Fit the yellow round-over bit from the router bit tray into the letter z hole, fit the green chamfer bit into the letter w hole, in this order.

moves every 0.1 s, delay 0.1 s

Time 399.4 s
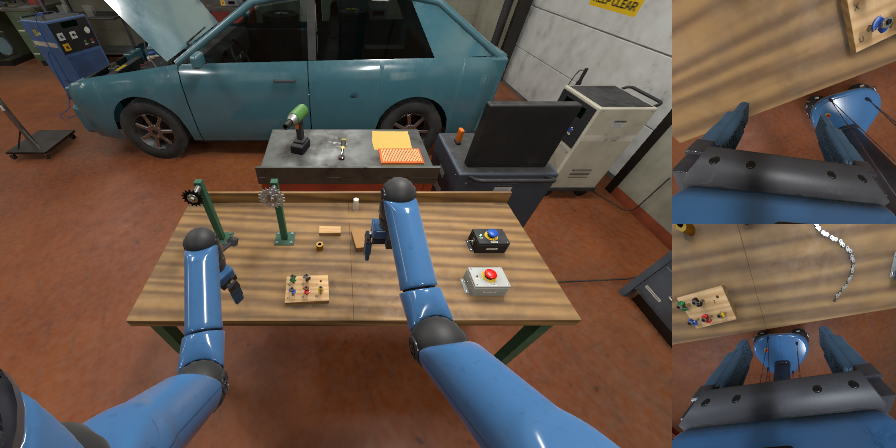C545 R532659379499600501600501501094e543626304 L415688367499600502584502446094e435644290

hold
R500502500 L500502500
R500509500e500509500 L500509500e500509500
R500517499e500518500 L500517499e500518500
R500523500e500522499 L500523499e500522499
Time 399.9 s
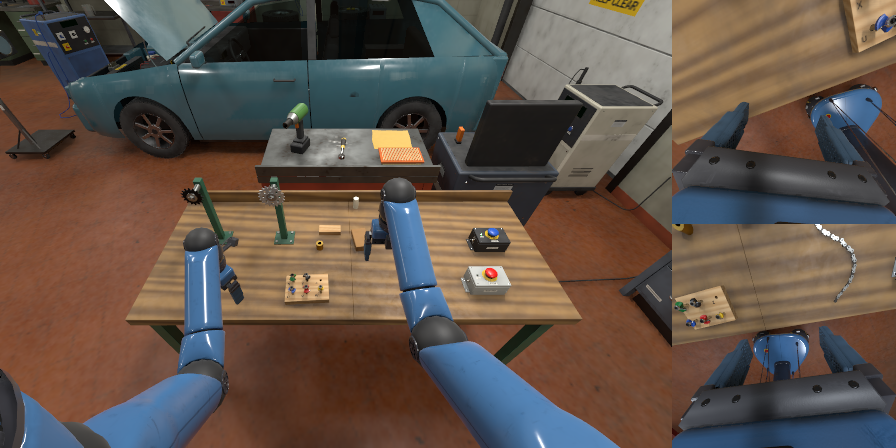C545 R532660379499600501600501501094e543625304 L415688367499600502584502446094e435642290

R500524501e500521499 L500524501e500521499
R500523500e500521499 L500523500e500520500
R500520499e500520499 L500520500e500520500
R500516499e500519500 L500517499e500520500
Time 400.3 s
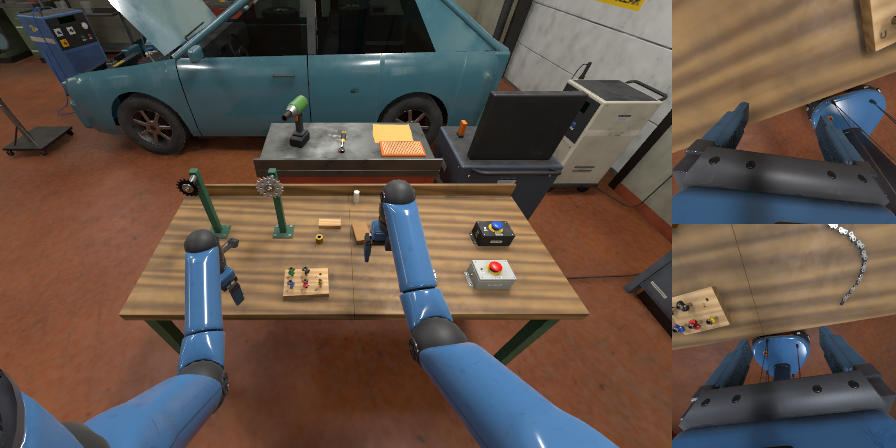C545 R532661379499600501600501501094e544625303 L415690367499600502584502446094e435643289

R500510500e500516502 L500510499e500518501
hold
hold
hold
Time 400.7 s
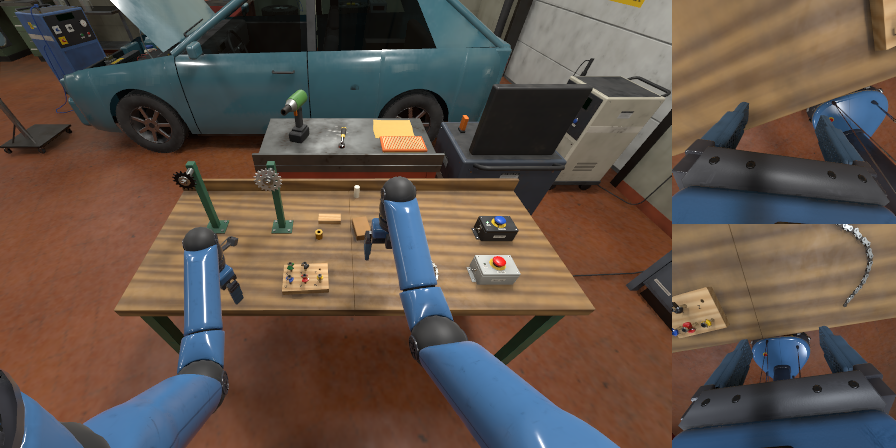C545 R532659379499600501600501501094e543626304 L415687367499600502584502446094e435644289

hold
hold
R495502499502499500460
R488504499505498501460
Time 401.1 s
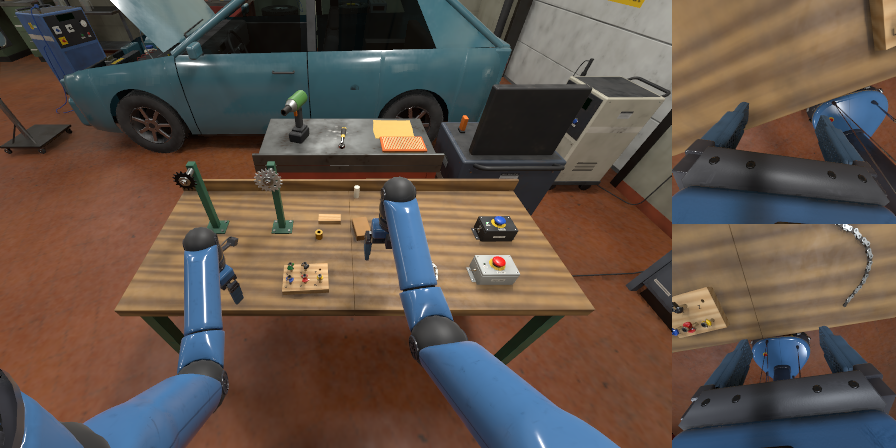C545 R532659379499600501600501502094e543626304 L415688367499600502584502446094e435644290

R479507500509497501460 L500500500
R472509500512497501500
R467510499515496502500
R463511499516495502500
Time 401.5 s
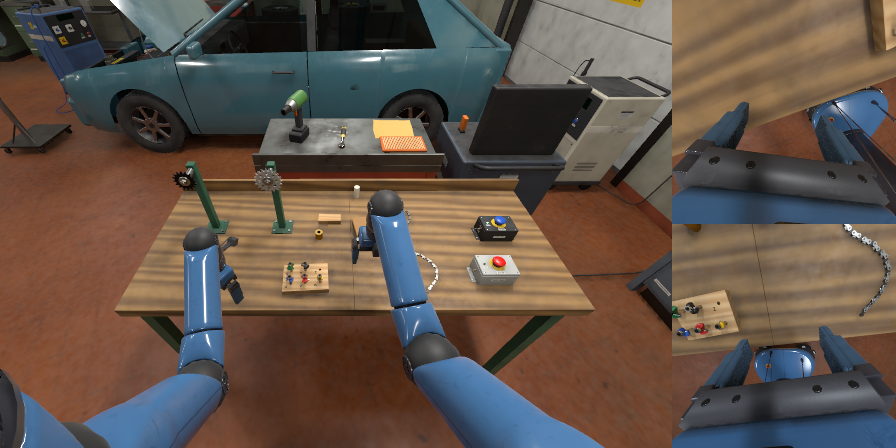C545 R522663379497599516600502506094e540631298 L415688367499600502584502446094e435644290

R462512499517495502500
R462512500517495502460
R462511500517495502460
R461510499517495502472
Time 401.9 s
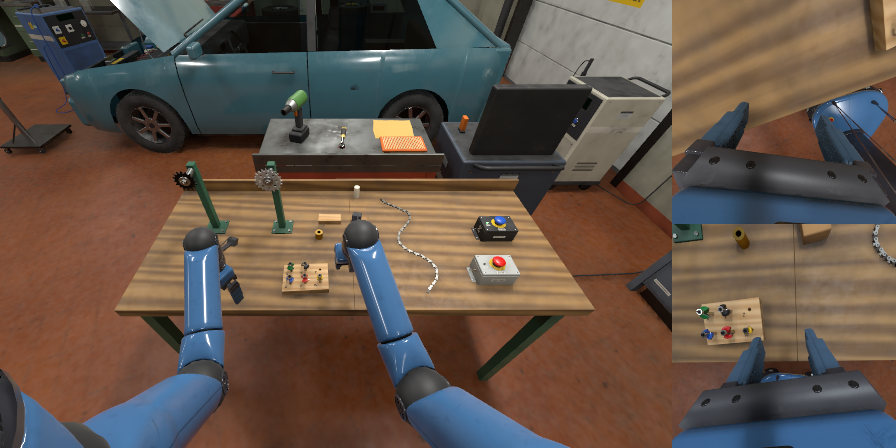C545 R505668379492591540599502515054e536639286 L415688367499600502584502446094e435644290

R464510499515495502500
R468509499514495502500
R475507499511497502500
R483505499507498501500
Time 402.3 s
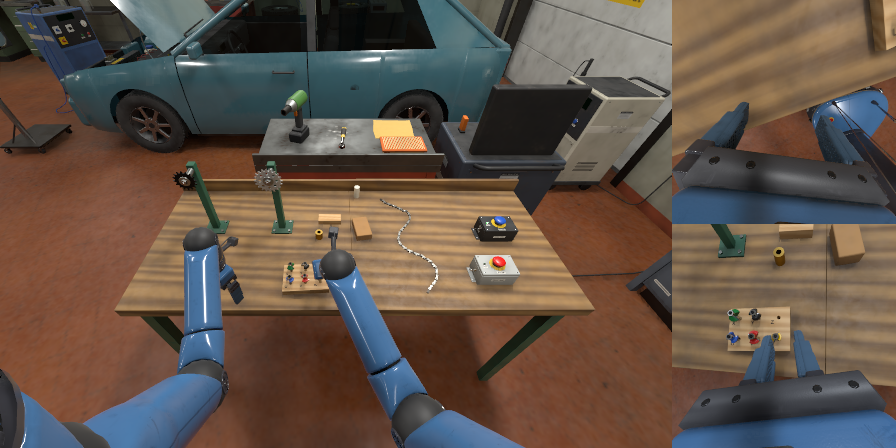C545 R489672379486580559598500522029e534644276 L415688367499600502584502446094e435644290

R491503500504499500500
R496501500
hold
hold
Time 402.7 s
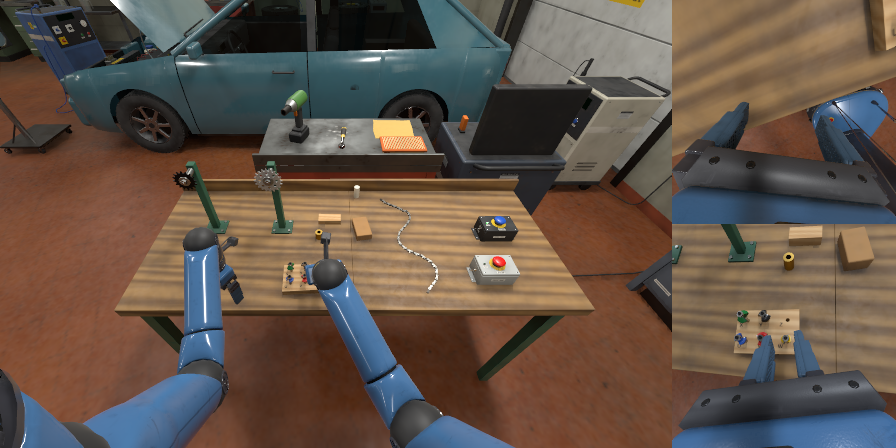C545 R485673378485577563597499523029e533645274 L415688367499600502584502446094e435644290

R500500499
hold
R500500500
hold
R500501501
R499504503
R499509505
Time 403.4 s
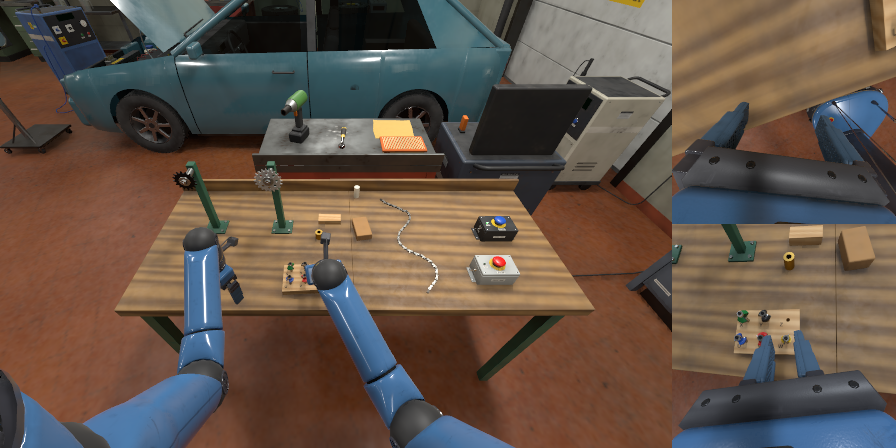C545 R485674379485577563597500523029e533645274 L415688367499600502584502446094e435644290

R498513508
R498518509
R498522509
R499523507
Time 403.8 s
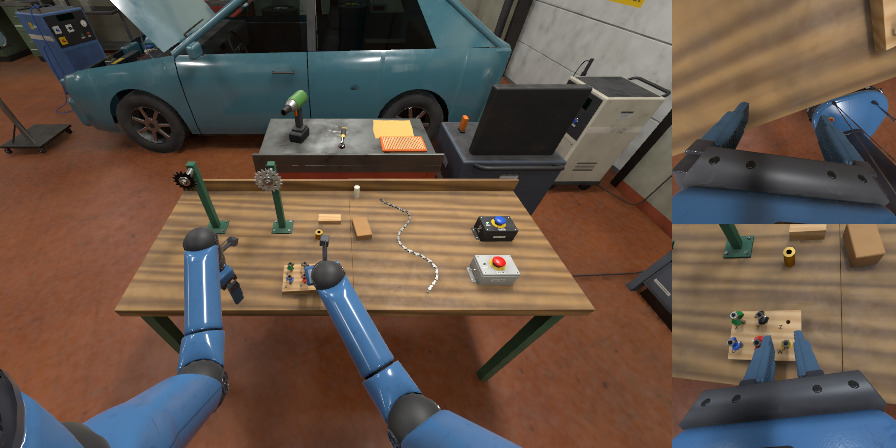C545 R484681382486577562597499523029e532643276 L415688367499600502584502446094e435644290

R500521503
R500518500
R500513499
R500508499
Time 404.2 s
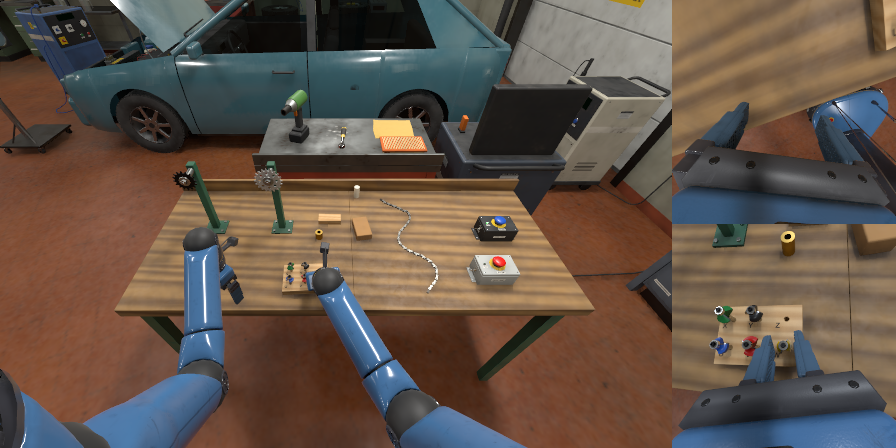C545 R484690384486577563597499523029e532643277 L415688367499600502584502446094e435644290

R500505499
hold
hold
R500500500
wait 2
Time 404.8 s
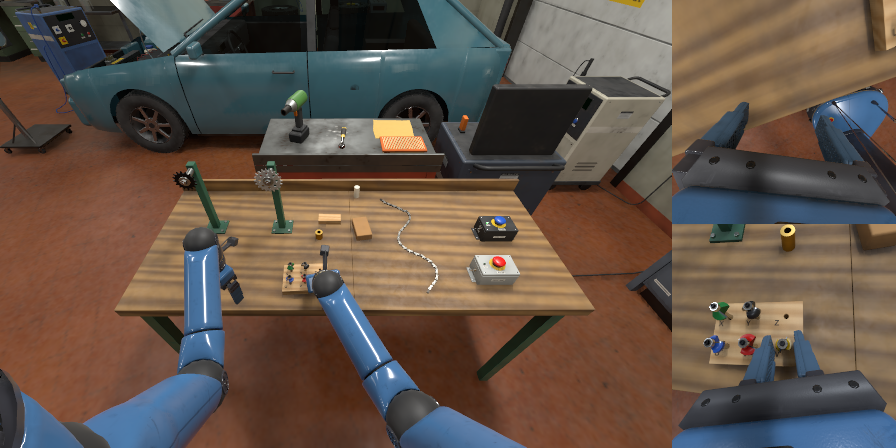C545 R484692384485577563597500523029e532643277 L415688367499600502584502446094e435644290

R500499500500500500471
hold
hold
hold
hold
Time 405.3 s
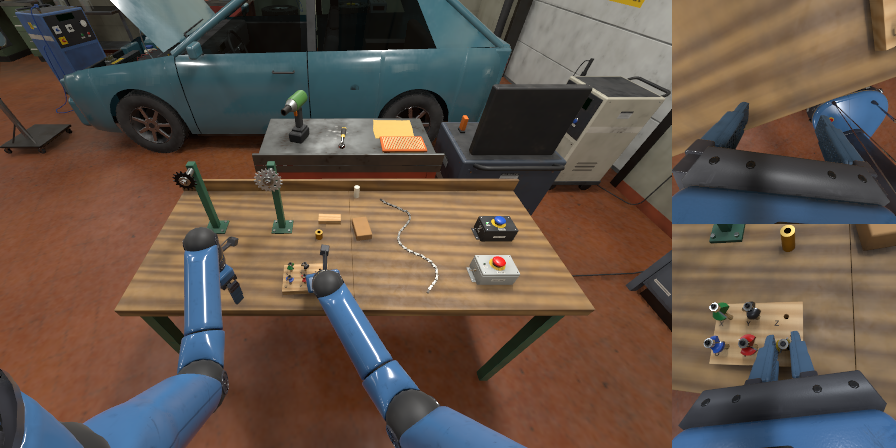C545 R484692384486577563597499523021e531643277 L415688367499600502584502446094e435644290

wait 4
R499498499500500499500
R499495499
R500491500
R500485500
R500481502
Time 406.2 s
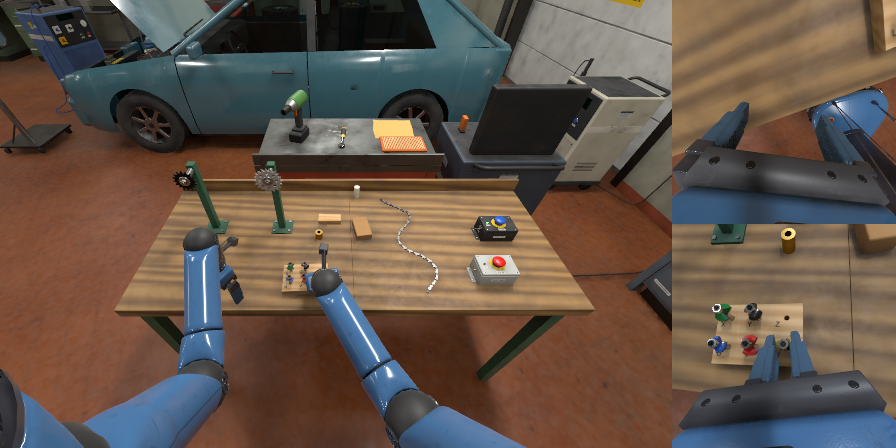C545 R484690384486577563597498523021e531643277 L415688367499600502584502446094e435644290

R500483511
R499488522
R499495526
R499501524
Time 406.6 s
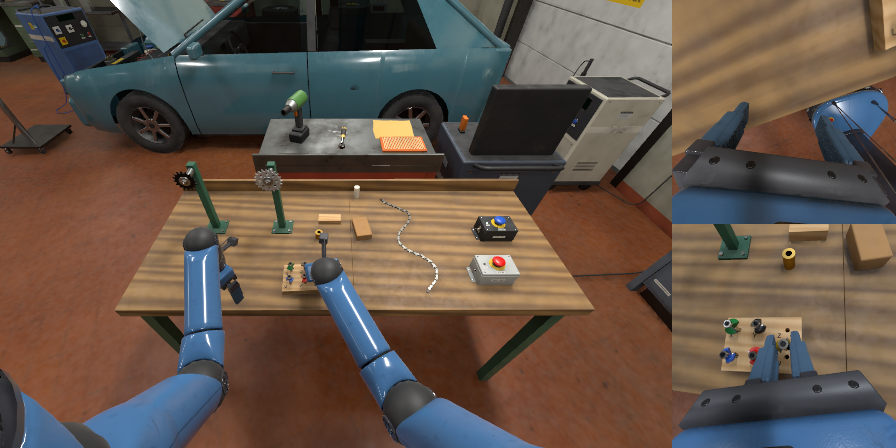C545 R484683389486577563597499523021e530640282 L415688367499600502584502446094e435644290

R499506515
R500508506
R500507501
R500503500
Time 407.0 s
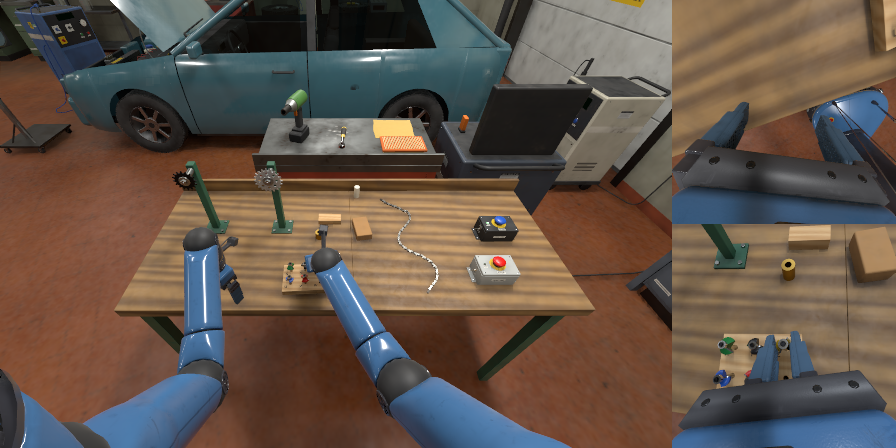C545 R484686396486577562597499523021e528635288 L415688367499600502584502446094e435644289

R500501500
R500501500
hold
R500500499
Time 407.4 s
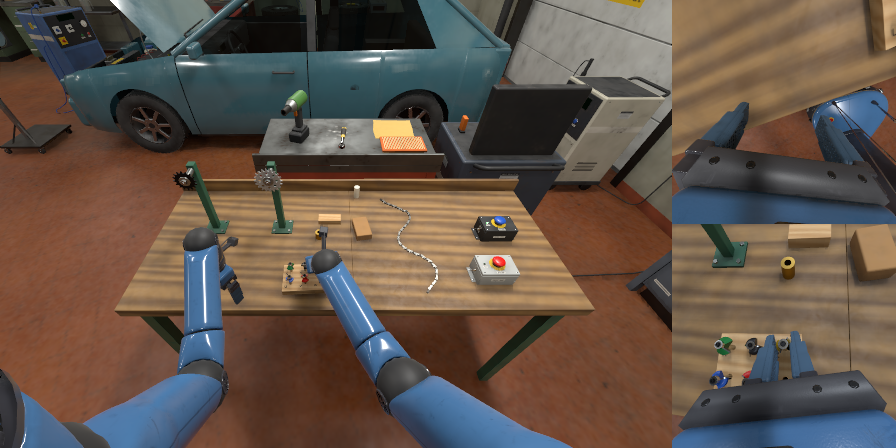C545 R483687396486577563597499523021e528635288 L415688367499600502584502446094e435644290

hold
hold
hold
hold
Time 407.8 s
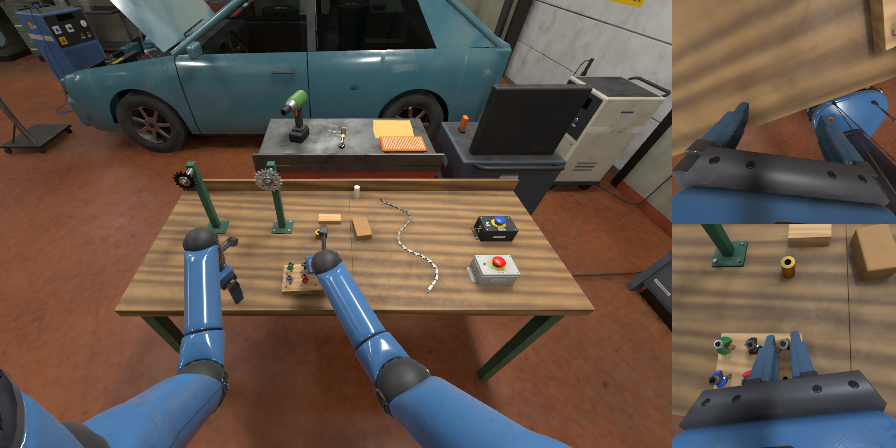C545 R483687396486577563597499523021e528635288 L415688367499600502584502446094e435644290

hold
R500500500
R500501500
R500502500
R500502500
R500502500
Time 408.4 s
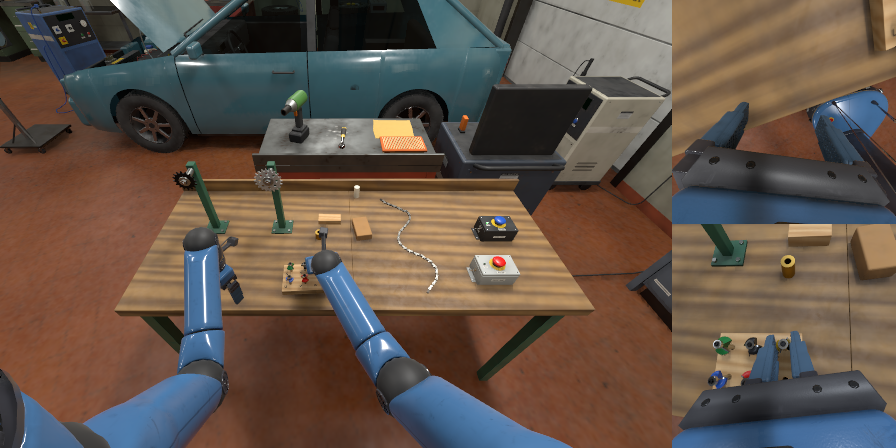C545 R483688396486577562597499523021e528635288 L415688367499600502584502446094e435644290

R500503500
R500504499
R500504499
R500504499
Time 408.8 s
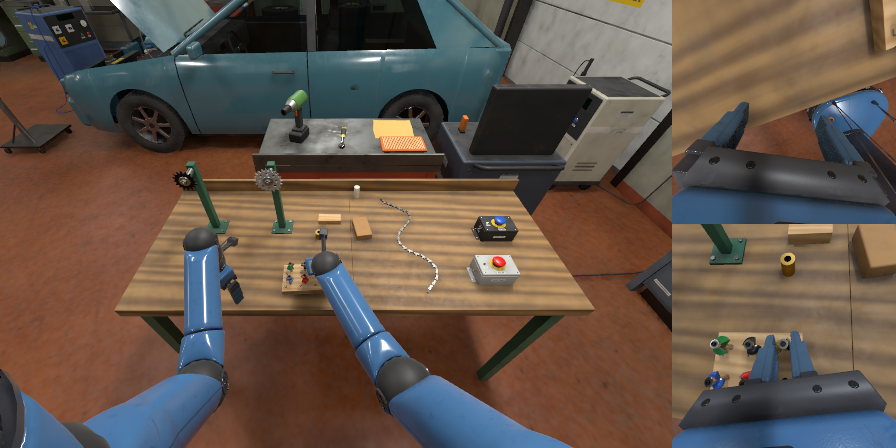C545 R483689396486577563597499523021e528635288 L415688367499600502584502446094e435644290

R500504500
R500504500
R500504500
R500504499
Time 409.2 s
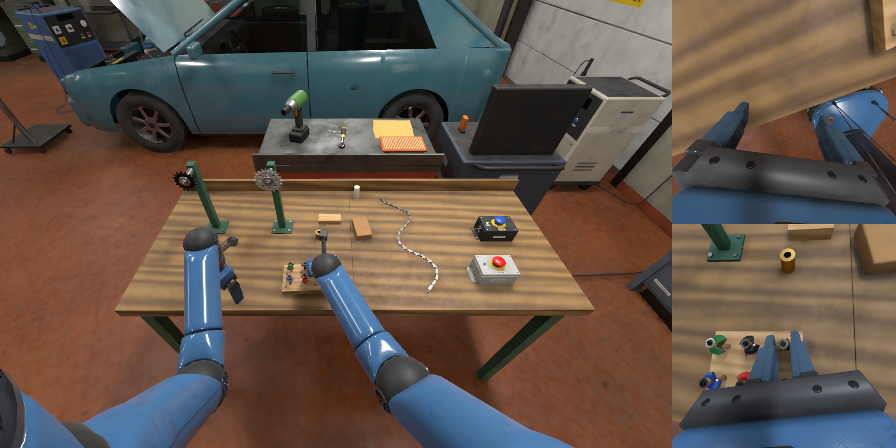C545 R483691396486577563597499523021e527635289 L415688367499600502584502446094e435644290

R500503499
hold
hold
R500502499500500499518
